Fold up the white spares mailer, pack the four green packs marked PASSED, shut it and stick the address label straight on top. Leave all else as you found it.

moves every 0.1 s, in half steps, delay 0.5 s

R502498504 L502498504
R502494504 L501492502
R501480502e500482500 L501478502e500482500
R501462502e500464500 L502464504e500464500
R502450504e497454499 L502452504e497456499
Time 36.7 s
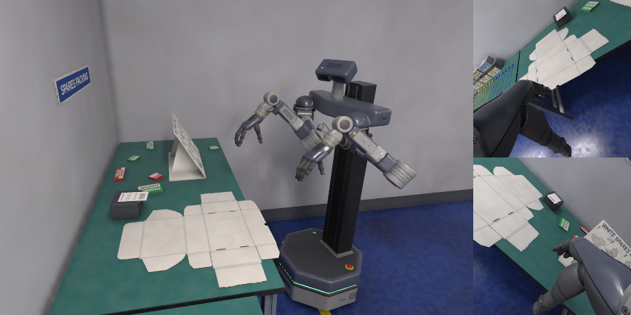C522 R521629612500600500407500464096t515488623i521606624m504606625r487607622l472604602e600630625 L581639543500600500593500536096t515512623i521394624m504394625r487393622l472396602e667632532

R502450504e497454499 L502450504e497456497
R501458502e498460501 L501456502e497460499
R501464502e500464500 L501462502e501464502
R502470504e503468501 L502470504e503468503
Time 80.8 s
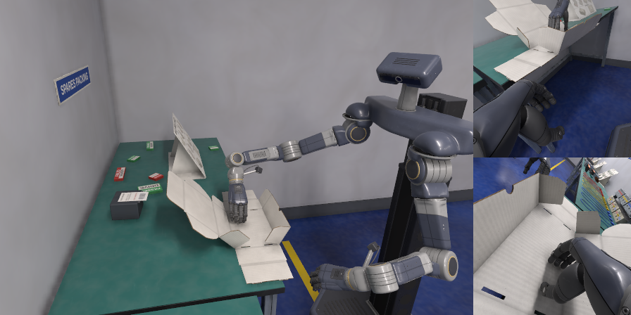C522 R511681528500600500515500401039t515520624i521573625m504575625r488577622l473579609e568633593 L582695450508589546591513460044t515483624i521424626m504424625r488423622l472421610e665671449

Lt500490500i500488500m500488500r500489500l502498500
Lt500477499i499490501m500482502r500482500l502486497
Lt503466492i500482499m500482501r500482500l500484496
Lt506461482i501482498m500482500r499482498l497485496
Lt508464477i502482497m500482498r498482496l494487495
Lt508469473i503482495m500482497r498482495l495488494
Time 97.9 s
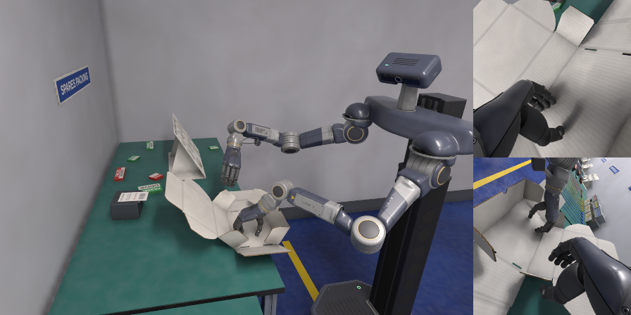C522 R499650549476597496510498401048t515515624i521578625m504578625r488579622l473581609e570627607 L519681501500600500597501474044t515483624i521424626m504424625r487423621l472421609e603641443

R482550495 Li500498500
R492520497
hold
hold
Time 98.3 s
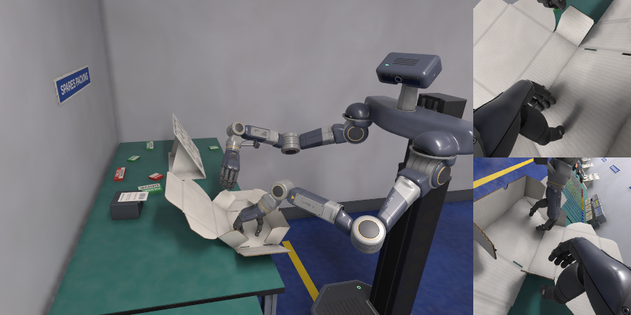C522 R497655548476597496510498401048t515515624i521578625m504578625r488579622l473581609e570628606 L519681501500600500597500474043t515482625i521423626m504424625r487423621l472421609e603641443

hold
Lt500500499
hold
R498500496 Li500499500
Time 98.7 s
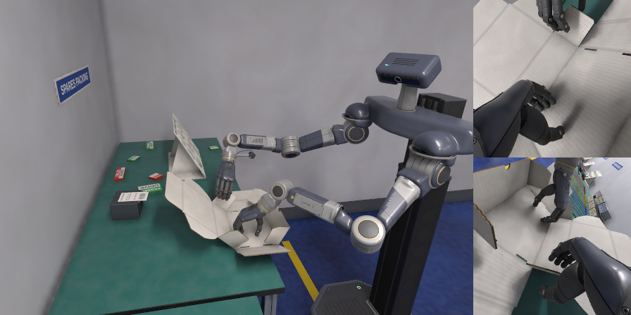C522 R494665547476597496510498401048t515515624i521578625m504578625r488579622l473581609e569630602 L519681501500600500597500474044t515482625i521424626m504424625r487423621l472421609e603641443

hold
R499500498
hold
Lt500499501
Rt500505500i500495500m500496500r500495500l500495500
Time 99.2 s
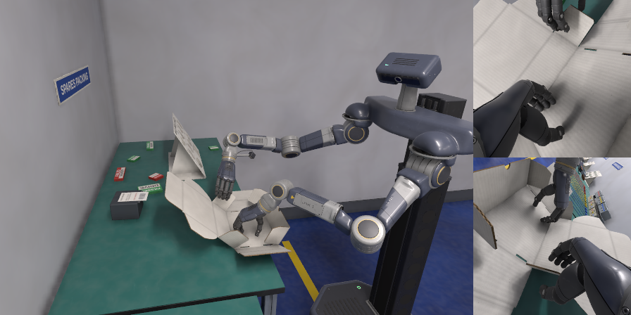C522 R494665547476597496510498401048t515515624i521578625m504578625r488579622l473581609e569630602 L519681501500600500597500474044t515483624i521424625m504424625r487423621l472421609e603641443

hold
Rm500496500r500495500l500495500
Rt500504500i500495500m500496500r500495500l500495500
Rt500504500m500496500r500495500l500495500
Ri500495500m500496500r500495500l500495500
Rt500504500i500495500m500496500r500495500l500495500 Lt500500501m499500501
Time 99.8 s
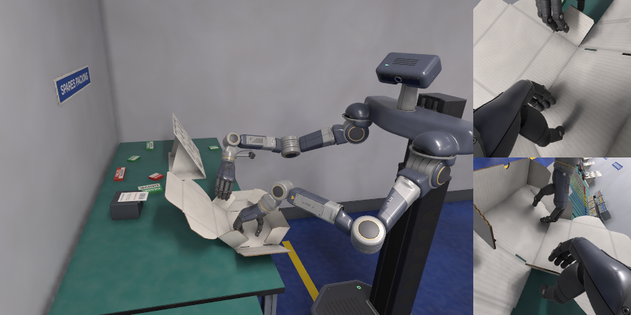C522 R493665547476597496510498401044t515517624i521576625m504576625r488577622l473578609e569630602 L519681501500600500597500474044t515483624i521424625m504424625r487423621l472421609e603641443

Rt500504500i500495500m500496500r500495500l500495500
Rt500504500i500495500m500496500r500495500l500495500
Rt500504500i500495500m500496500r500495500l500495500
Rt500504500i500495500m500496500r500495500l500495500
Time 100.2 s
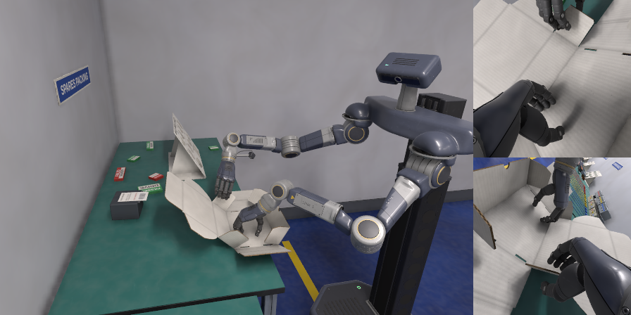C522 R493665547476597496510498401033t515522624i521570625m504571625r488570622l473572609e569630602 L519681501500600500597500474044t515483624i521424625m504424625r487423621l472421609e603641443

Rt500504500i500495500m500496500r500495500l500495500 Lm500499500
Rt500504500i500495500m500496500r500495500l500495500
Rt500505500i500495500m500496500r500495500l500495500 Lt501500500
Rt500505500i500495500m500496500r500494500l500495500
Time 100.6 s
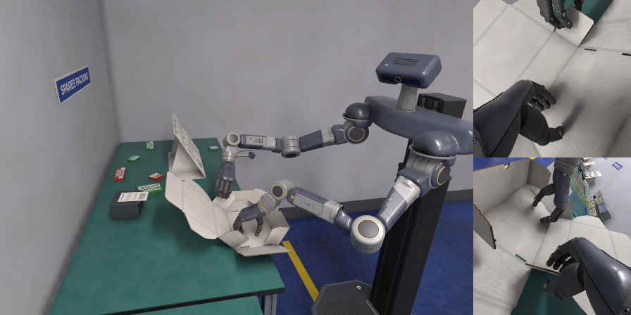C522 R493665547476597496510498401024t515526624i521564625m504566625r488564622l472566609e569630602 L519681501500600500597500474044t515483625i521423625m504424625r487423621l472421609e603641443

Rt499500500i500495500m500496500r500499500l500495500 Li500501500m501499500
Rt500499500i500495500m500496501l500495500
Ri500496500m500496501
Rm500495500
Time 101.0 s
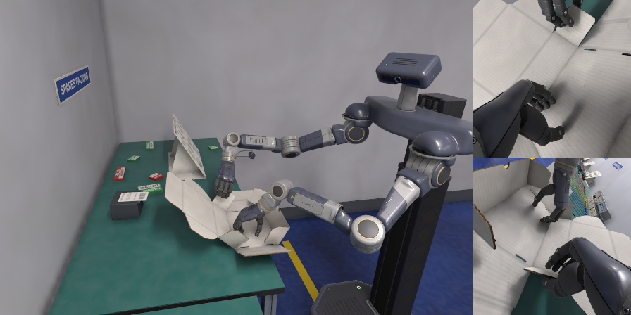C522 R493665547476597496510498401015t515530624i521559625m504562625r488559622l472560609e569630602 L519681501500600500597500474044t515483625i521423625m504424625r487423621l472421609e603641443

Rt500502500r500498499 Lm500500501
Rt501511497i499495498m500498498r500497499l500497500
Rt502518495i499492497m500497498 Lt501499501
R504500498t503522492i499490495m500495496r500496498 Li500501500
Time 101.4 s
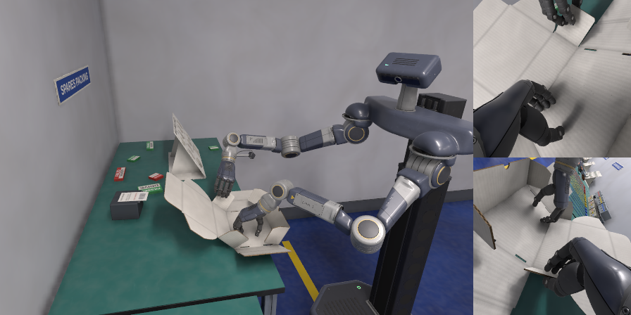C522 R493665547476597496510498401008t515531625i521553626m504557626r487558622l472554609e569630602 L519681501500600500597500474045t515483624i521423625m504423625r487423621l472421609e603641443

R514502492500500504500m501493496r501495498e509508516 Lm499500500
R525504487500500509500i498489495m501491496r501494498l501499500e521526523 Lm499500500
R533506485499502512500t502518494m501492497r501496498e529538526
R535508486498502514500i499488495m500494498 Lt501500500
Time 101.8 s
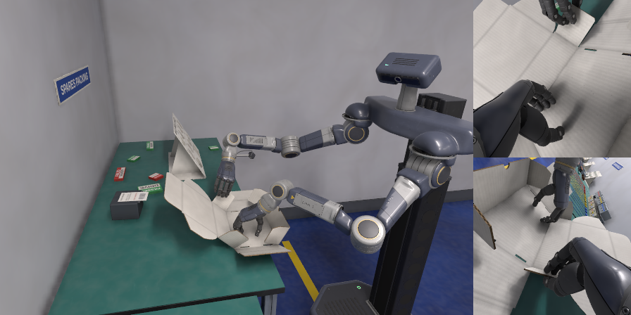C522 R493665547476597495510498401003t515534624i521549625m504555626r487558622l472551609e569630602 L519681501500600500597500474045t515483624i521423625m505424625r487423621l472421609e603641443

R535514491498500514500i501487495r500498499
R532516494497500512500
R521512497499500507500
hold
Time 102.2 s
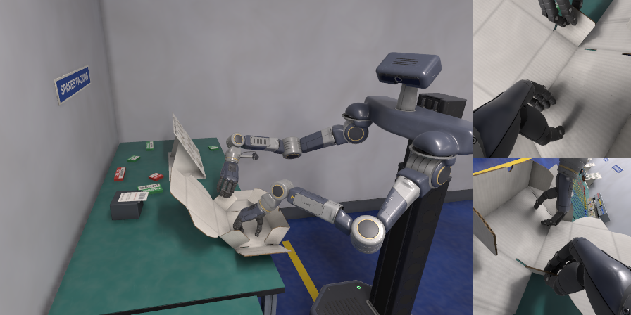C522 R497665545471596495511498401000t515537623i520549625m504553624r488556621l472549609e571633604 L519681501500600500597500474044t515482625i521424625m504423625r487423621l472421609e603641443

hold
Rt502519493m500498499r500500501 L505474496i500499500
L503424497
Rt503519493i494488494 L499384498e475448489
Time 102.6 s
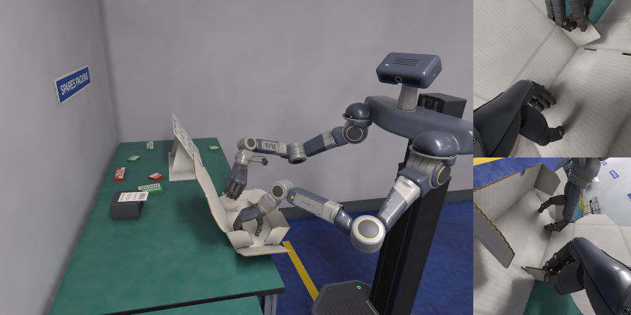C522 R503666544461592493510497401000t515537624i525548625m504551624r488554620l473549609e579642610 L519681501500600500597500474044t515483624i521424625m504424625r487423621l472421609e603641443

Rr500498499 L511382495501504502500t499500500e479444483
L544408467502510499500
Ri493487493 L581444437505516498500
L607476417507522497500
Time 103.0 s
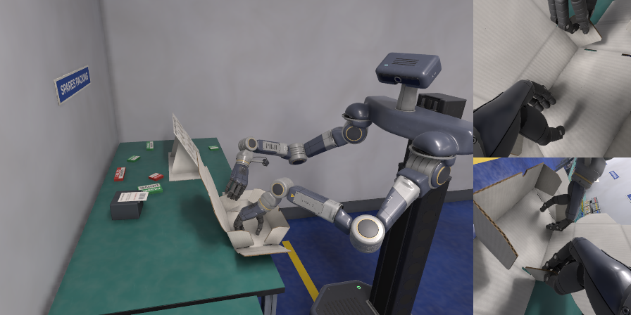C522 R503667543461592493510497401000t515536624i526548625m504551624r488554621l473549609e580643610 L519677501501600500597499474044t516482625i521424625m504423626r487423621l472421609e603640443

L619494409506524495500e603540427
L621502408506524495500e614540437
R502504499 L619504409506524495500e619540453
L620504411508524494500e620538470
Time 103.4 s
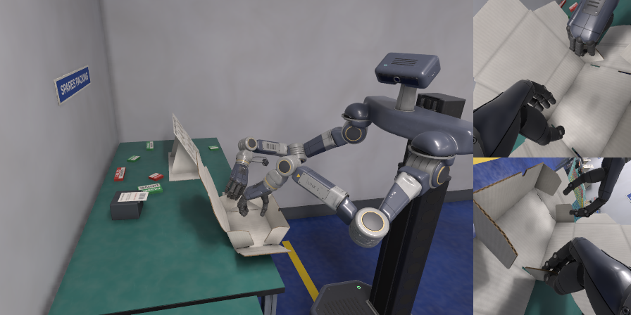C522 R503667544461592493510497401000t515536624i526547625m504551624r487554621l473549609e580643611 L525655496500600501595500470044t515482625i521423625m504423626r487423621l472421609e601631438

L620502411508524494500e619534482
L619502409506526495500
L613502414506524495500
Rt505519493i496485493 L571502448505514496500
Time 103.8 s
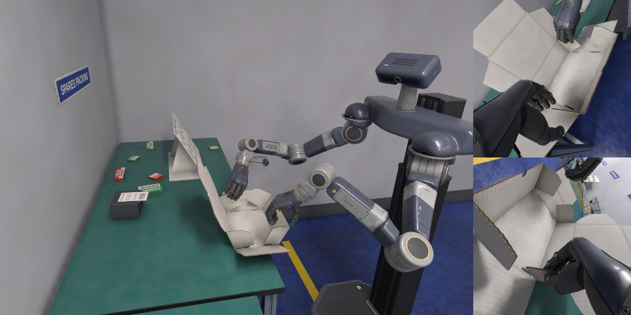C522 R504667543461592493511497401000t514537624i523548625m504551624r487553621l473549609e580643611 L550653477502600506589500454044t515482625i521423625m504423626r487423621l472421609e623639422

hold
L502500499
hold
hold
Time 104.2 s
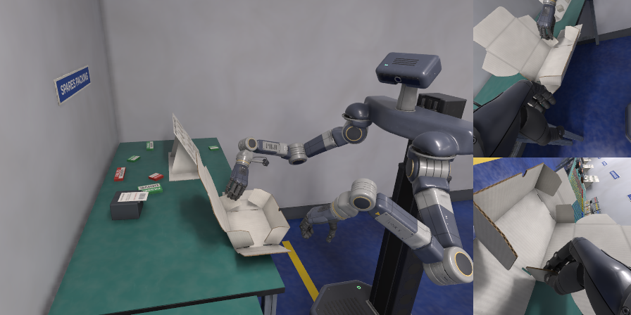C522 R504667543461592493511497401000t514537624i523548625m504551624r487553621l473549609e580643610 L576654458506599510579501439044t515482625i521423625m504423626r487423621l472421609e649647418

hold
Ri498485493m500499500 L503500501
hold
hold
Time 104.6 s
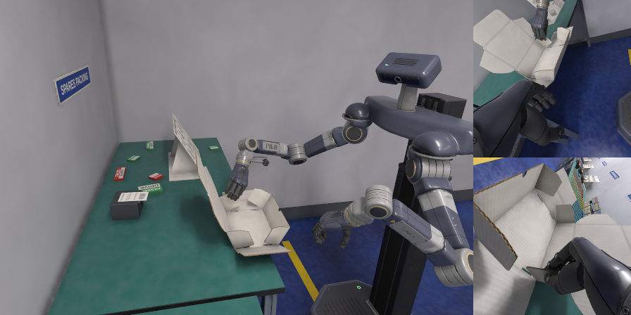C522 R504667543461592493511497401000t514537624i521549625m504552624r487553621l473549609e580643610 L582654453508599511577501436044t515482625i521423625m504423626r487423621l472421609e657649419

hold
Lt500484500i500485500m500486500r500484500l503496500
Lt502471496i500486501m501482502r501482500l501484496
Lt505461486i501482499m501482501r500482499l499485496
Lt507462480i502482497m501482499r498482497l496485496
Lt508466475i502482496m500481498r497482496l494486494
Lt507474475i502482495m500482497r498483495l495487493
Rt506518493i498484492 Lt505482481i502483493m500482495r498483493
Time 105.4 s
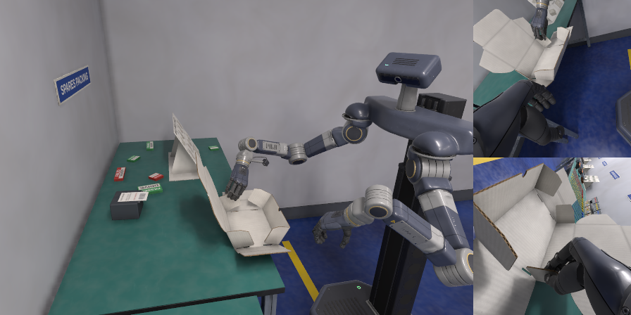C522 R504667543461592493511497401000t514537624i522549625m504552625r487553621l473549609e580643610 L582654453508599511577501436044t515480625i521420626m504421626r487420622l473420609e657649419

Li501486493m500482494r499483492l497490493
Li501489493m500482492r499484491l497490492
Ri499485493r501498499 Lt504500499i501489493m500483491r499487492l497490492
Lt505501499i501489492m500484490r499490493l497493493
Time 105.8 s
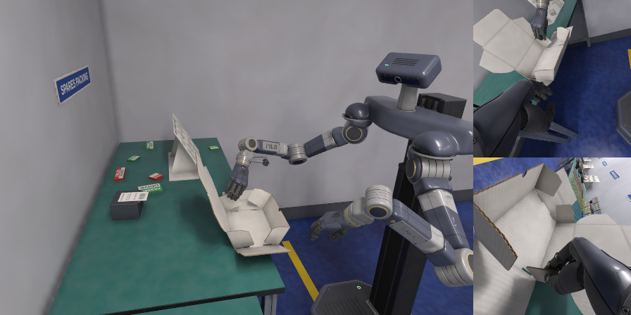C522 R504667543461592493511497401000t514537624i522549625m504552625r487553621l473549609e580643610 L582654453508599511577501436023t522434607i523396623m505396626r486394619l470400605e657649419

Lt505501499i501490491m500488492r499493495l497494493
Ri497483491r500499500 Lt505500499m500491494r499495496l498495494
L502508499502500499500t505500499i501494494m500494495r499496497l499497496
L508548490511494500500t505500499i501494494m500495496r500496498
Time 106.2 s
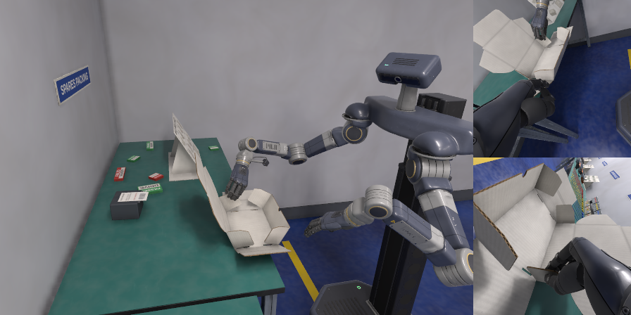C522 R504667543461592493511497401000t514537624i519549625m504552625r487553621l473549609e580643610 L582654453508599511577501436026t527416588i525377615m504372620r484373610l465387595e657649419

Ri499484493r500498499 L515590480520486500500t505500498i501494494m500495496r500497498e557564564
L517610475522482501500t505500498i501494494r500497498e561568582
L510606474522484501500t505499498i500494494m500497497r500497497e541556576
L478572475513496501500t504499498i500494494m500498498e498520525
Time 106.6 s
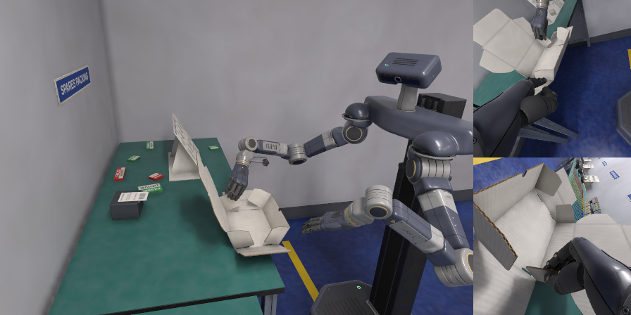C522 R504667543461592493511497401000t515537624i523549625m504552625r488553621l473549609e580643610 L582654453508599511577501436041t533417587i525367608m504355609r483362603l462378586e657649419

L443534475503508503500t504499498i500495494e457482469
L421508476497514503500t504499497i501495494
L417498476495516504500t504499497
L419484482493522508500t504499497i501496495
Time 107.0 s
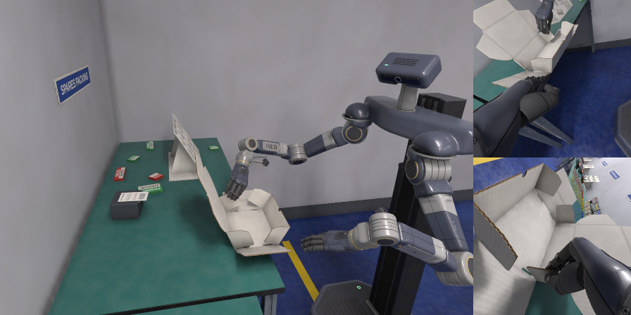C522 R504667543461592493511497401000t514537624i520549625m504552625r488553621l473549609e580642610 L584670450507597524582508443046t539417585i526363605m504349604r483358600l462377585e667661431

L426474487489526509500t504499497i500499498
L431466492485528511500t503498497
L433462493483528512500t503498496e422440474
L433460493483528512500t502498496i500497496e421438481
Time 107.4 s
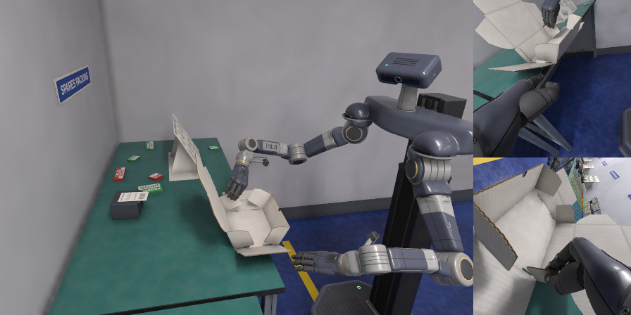C522 R504667543461592493511497401000t514537624i520549625m504552625r488553621l473549609e580642610 L574681445507595530580513441048t545416583i526358599m504347602r483356598l462377585e660660429

L434460495486530513500t502498496i501495493e420440492
R505508502499500503500 L440460507487528510500t502498496
R510512502498500505500 L446460522485524507500t501499498i501495493
R514514502499500507500 L453462532485520507500
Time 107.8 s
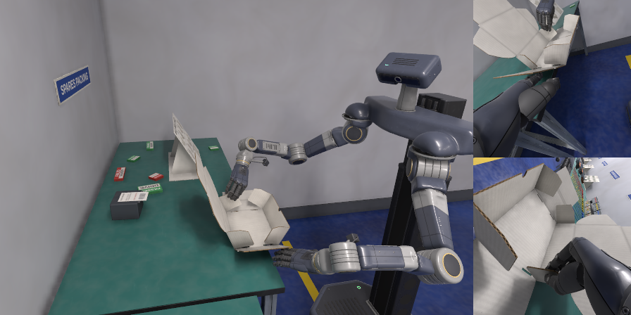C522 R504667543461592493511497401000t514537624i520549625m504552625r488553621l473549609e580643610 L558676441506597522567512427048t550414579i527357597m504347602r483356598l462377585e642649421

R515514504499500507500 L457466537487518506500t499501500i500495493
R512514503499500507500 L469470547489514500500i500496493
R512514503499500507500t507518493m501500500r500499500 L481476555493508499500t498501500i499496493
L491486539496504500500t500501500i499496493
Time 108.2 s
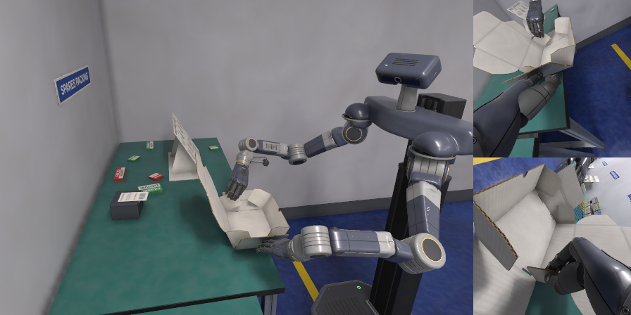C522 R504667543460591493511497401000t514537624i520549625m504552625r488553621l473549609e580643611 L543668439502599510548508413045t552412574i527356596m504347602r483356598l462377585e625636419

Lt501500501
Li500496493
Lt501500501
L501498502503500501500t507508508i498517519m500524518r502524518l503509510
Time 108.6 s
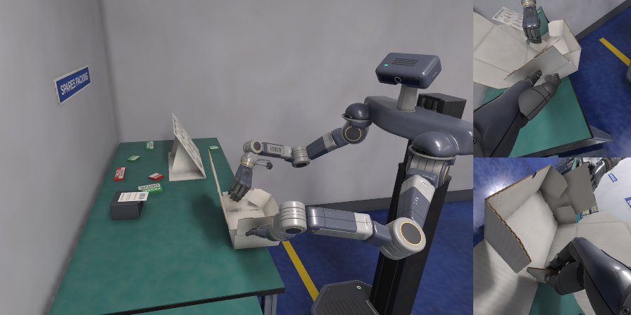C522 R507669543455589492511497401000t514537624i520549625m504552625r488553620l473549609e585648612 L533661447500600500535500406047t552412573i528352591m504347602r483356598l462377585e613627422

R503504501 L496492511512502503500t511531528i494571537m500555524r505546524l511532523
R503506501 L492488521523504507500t494558545i494579532l510528521
R504508500 L489488525528504509500t459570542i496564512m500536506r502523507e495510509
R505508502 L488486527530504508500t454555525i499510500m500517500r501512501
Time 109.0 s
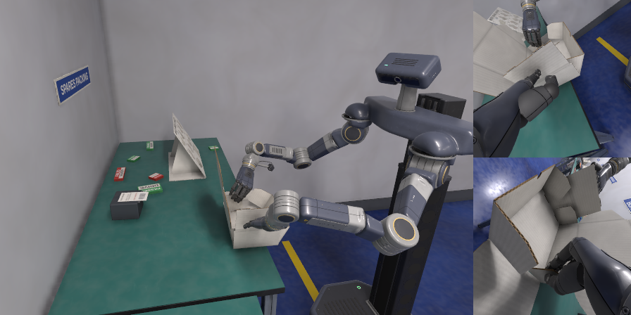C522 R508670544453588492511497401000t514537624i520549625m505552625r488553621l473549609e586649613 L532659452500600498533498406048t553412574i527350588m504347602r483356598l462377585e611627424

R505508502 L488486527530506508500t466535507i500484501m500511499
R504508500 L488488527528506509500t488517500i501478501m500507499
R504508500i499483491m499500500 L487488525528504509500
R504508500 L488488527528504509500t494503499m499500500l501499500
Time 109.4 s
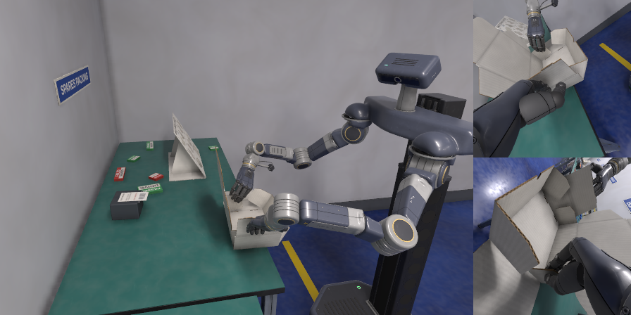C522 R508670544453588492511496401000t514537624i520549625m505552625r488553621l473549609e587649613 L531658454498600507532507406022t563438600i521408625m504394625r487395620l471401605e611628425

R505510502 L490488526527506507500t497501499m499498500
R507510501m500496497 L489490529527506507500m499496501
L490494542518504505500t501500500m500496501
L493500553m500496500
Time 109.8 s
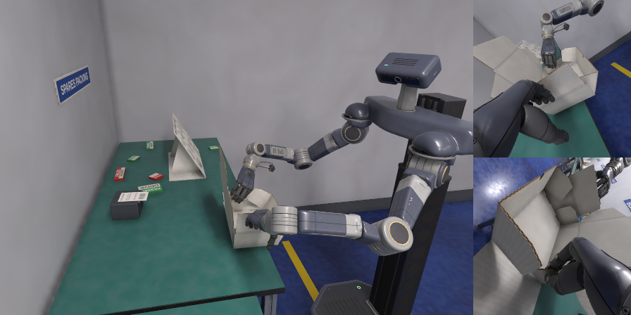C522 R508671544453588492511496401000t514537624i520549625m505552625r488553621l473549609e587650613 L528655460492595529527530409068t518496625i520413626m504412625r488406621l471407607e609631428

Ri497482491m501498500l500499500 L495508557499498503500i500498499e500514511
L494518555497496503500
L495528548494496507500
L498538545491494509500i500496500
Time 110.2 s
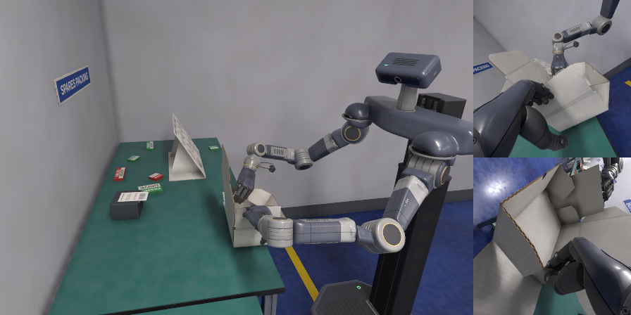C522 R509671544452587492511496401000t515537624i522549625m504552624r488552621l473548609e588651613 L525652467488586549521551417073t514499624i521409626m503412625r488407621l472406607e607633432

L500546535480492509500
Rl502499499 L502546523473492508500i500496500
L501530513481494506500
L501518506492498501500
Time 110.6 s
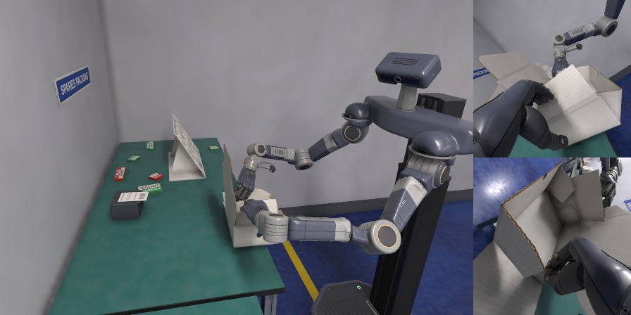C522 R509671544452587492511497401000t515537624i521549625m504551624r488552621l472548609e588651613 L523654478486585551520553418074t515499624i521410625m503408625r488407621l472406607e607637435

Li500500501m501500501
Rt505517493l503499499 Li500501501
Rt504513495i499486493m500499499 Li500502501
Rt501505499i499495498m500499500l501500500 L500508504i500503500
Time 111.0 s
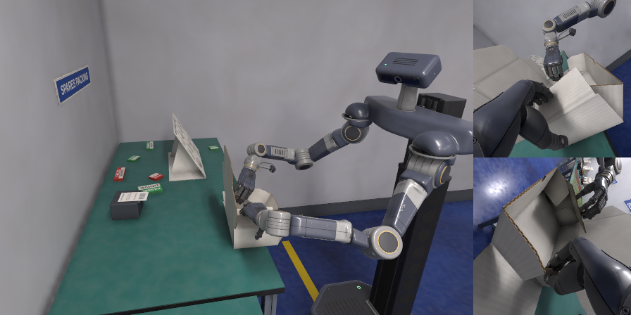C522 R509671544452588492511497401000t515537624i521549625m505551624r488552620l472548609e588651613 L522662485478589539521543413077t515499624i521406625m503408625r488407621l472406607e610643436

Rt500499500i501501500m500501500r500501500l500501500 L501508508
Rt501498500i503502500m500503500r500503500l500502500 L500508509i500503500m501499501
Rt501497500i501504500m500504500r500504500l501502500 L501510508
Rt501497500i501505500m500505500r500505500l500504500 L501510508i500502500
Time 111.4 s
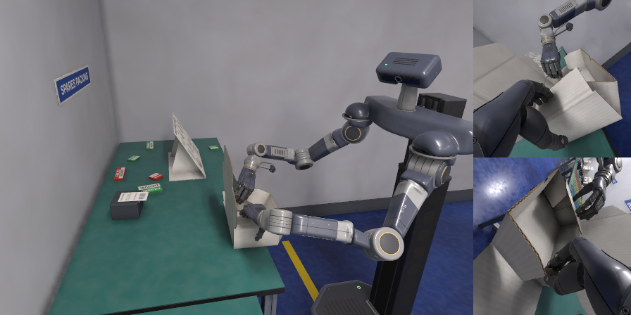C522 R509671544453588492511497401000t515537624i521549625m505551624r488552620l473549609e588650613 L522663485476590537522542412077t515499624i521405626m504408625r488407621l472406607e611644436

Rt501488500i501517501m500514501r500510500l501520500 Lm500499501
Ri500516500m500514501r500510501l500518500 L501510506495498498500
Rt500491500r500511501 Li501501501
Ri500505500r500507501l501506500
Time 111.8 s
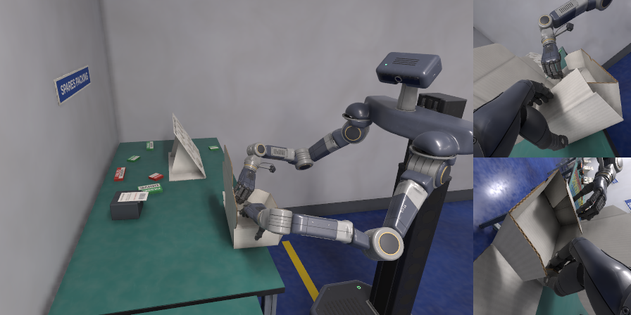C522 R509672544453588492511497401002t515534624i520551625m505552624r488554620l471551609e588650613 L522663486476590537522542412076t515499624i521407625m504408625r488407621l472406607e611644436

Lm500501500
Rm499501500 Lm499501499
Rr500501500
R502498504
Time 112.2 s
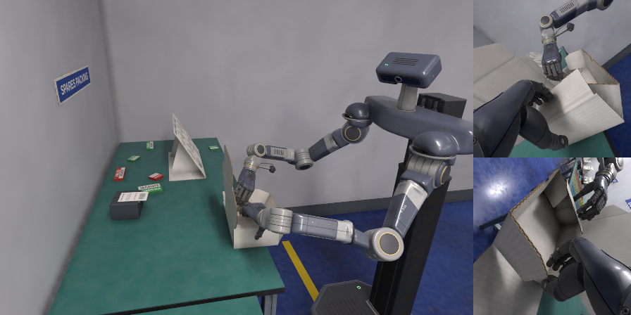C522 R509672544454588492511497401027t516523624i521566625m505566625r488564621l472568609e588651613 L522663486476590537523542412076t515499624i520408625m505407626r488407621l472406607e611644436

hold
hold
hold
R512466503 Li501501500
R526432504499502498500
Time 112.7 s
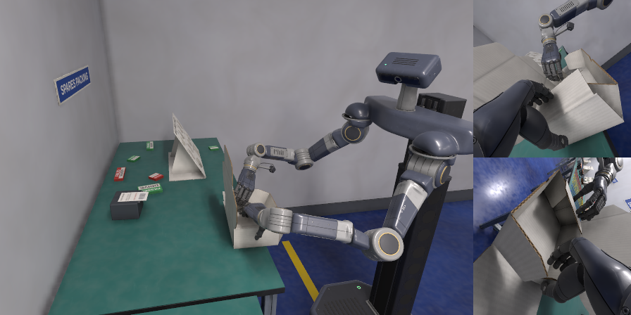C522 R509672544454588492511497401033t515521624i521569625m504569625r488569622l473571609e588651613 L522663487476590537523542412076t515499624i521408626m504408625r488407621l472406607e611644436

R536420497492508493500e493482519
R543428487483518486500t500501500e499490513
R545446478473528479500t500503500
R541464470466534474500
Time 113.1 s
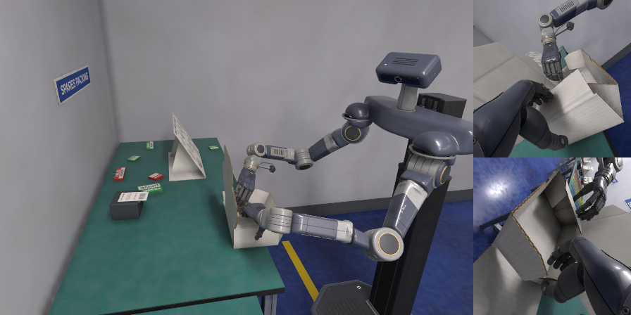C522 R510671544454588492511497401033t515521624i521569625m504569625r488570621l473571609e588651613 L522664487476590537523542412076t515499624i521408626m504408625r488407621l472406607e611644436

R542474466465538470500
R544476467465540470500
R553484463464542474500
R563494459469544479500
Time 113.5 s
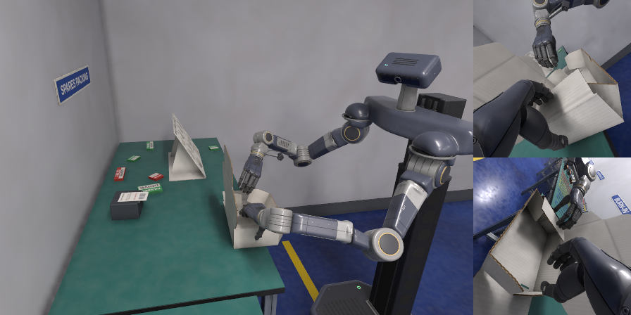C522 R518655542459590488500487401032t515521624i521569625m504569625r488570621l473571609e588648616 L522664487476590537523542412076t515499624i521408625m504408625r488407621l472406607e611644436

R572516456477544488500
R581534457486544498500e599570447
R575534462491538504500e603560441
R557526470495530504500e596544435
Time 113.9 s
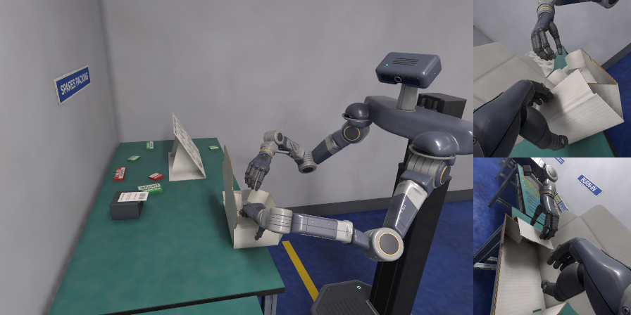C522 R528649534473593473467465412030t515524624i521569625m504569625r488570621l473571609e593655613 L522664487476590537523542412076t515499624i521408625m504408625r488407621l472406607e611644436

R548526476497524503500e599532427 Li502502501
R547526477497522503500e616524412 L501508502497502499500
R544530476497524503500e638506398
R542538472499524503500
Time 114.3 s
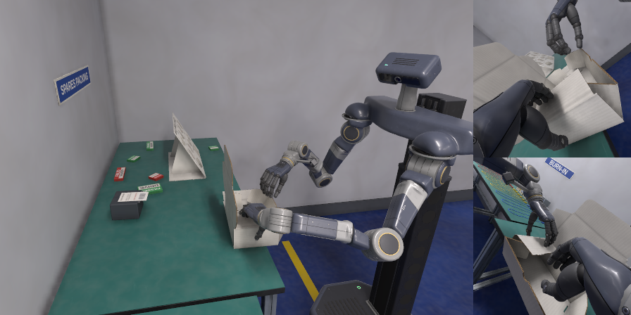C522 R544654524469590468439456434030t515524624i521569625m504569625r488570621l473571609e611669604 L522664486476590537523542412076t515499624i521407625m504408625r488407621l472406607e611644436

R542546472499522503500 Li501503500
R532554474499518503500
R511566475
R490558478
